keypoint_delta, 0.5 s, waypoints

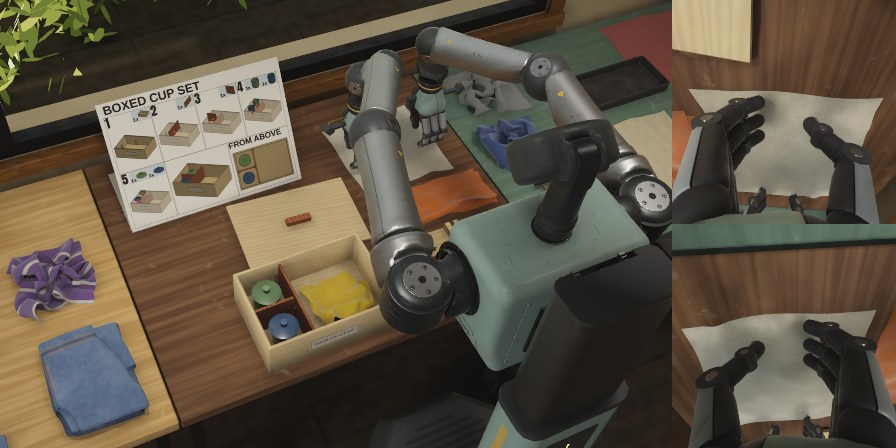R 301 1521 1520, 1 100 -3, 45 -3 -89, 45, tips 0 -32 145, 23 30 147, 0 30 147, -23 30 147. L 132 1517 1435, 1 100 -1, -44 2 90, 45, tips 0 32 145, 23 -30 147, 0 -31 147, -23 -30 147. Base. Camera 1554, 4 78 62, 100 -5 0

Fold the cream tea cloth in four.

R497518501498499500501500502t500500500i500500500m500500500r500500500 L502518501496501503504500497t500501500i500500500m500501500r500499500 B500500500
